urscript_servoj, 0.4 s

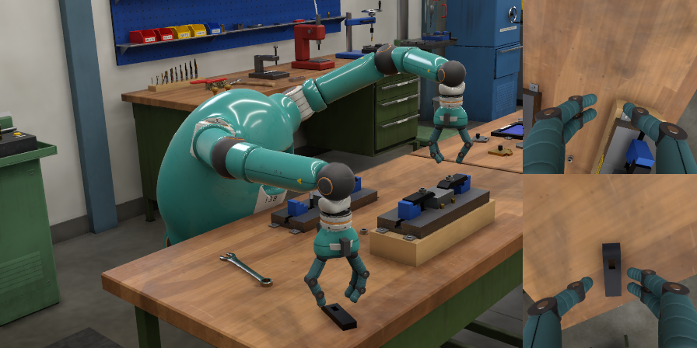R joints 107 77 -83 42 102 -90 -63, 589 -558 51, -1 -1 -100, 62 78 -1, 48, tips 0 -33 146, 12 32 147, -12 32 147. L joints 138 57 -104 74 -62 85 40, 598 177 142, 0 0 -100, 100 -1 0, 36, tips 0 27 146, 12 -26 147, -12 -26 147. Torso joints 383. Base. Camera 1108 -1652 665, -50 82 -28, 86 51 -5
servoj([1.8656, 1.3440, -1.4555, 0.7300, 1.7883, -1.5708, -1.0920]) # right
rq_move(159) # right
set_thumb([0.000, -0.033, 0.146]) # right
set_index([0.012, 0.032, 0.147]) # right
set_middle([-0.012, 0.032, 0.147]) # right
servoj([2.4139, 0.9954, -1.8189, 1.2973, -1.0774, 1.4906, 0.7015]) # left
rq_move(182) # left
set_thumb([0.000, 0.027, 0.146]) # left
set_index([0.012, -0.026, 0.147]) # left
set_middle([-0.012, -0.026, 0.147]) # left
set_torso([0.383])
set_base([0.000, 0.000, 0.0000])

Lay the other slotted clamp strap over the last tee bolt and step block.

servoj([1.8306, 1.3100, -1.5008, 0.7068, 1.8302, -1.5069, -1.0992]) # right
rq_move(158) # right
set_thumb([0.000, -0.034, 0.146]) # right
set_middle([-0.012, 0.032, 0.146]) # right
servoj([2.4103, 0.9953, -1.8196, 1.2981, -1.0776, 1.4880, 0.7010]) # left
rq_move(181) # left
set_thumb([0.000, 0.028, 0.145]) # left
set_index([0.012, -0.027, 0.146]) # left
set_torso([0.384])
